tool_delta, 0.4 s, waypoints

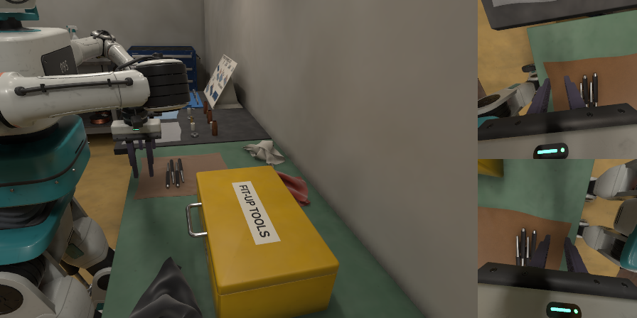R -282 440 736, 0 100 0, -97 0 -24, 34. L -328 440 933, 0 100 0, 97 0 24, 34. Base. Camera 511, 1 46 89, 100 -3 0

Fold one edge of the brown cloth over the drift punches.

R510498500500500504500 L491510500500500504500 B500500528
